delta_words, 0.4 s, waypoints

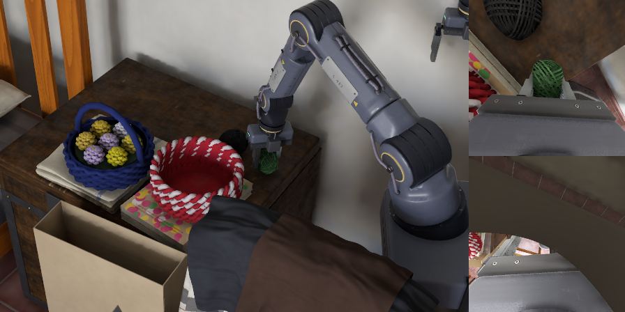R 574 1025 1538, 0 100 0, 100 0 -9, 110. L 138 1376 1543, -5 100 5, 97 3 26, 43. Camera 2038, 3 66 75, 100 -4 0

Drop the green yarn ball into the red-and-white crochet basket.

R right 0 tipaway 0 L left 27 up 62 near 3 ccw 6 close 1
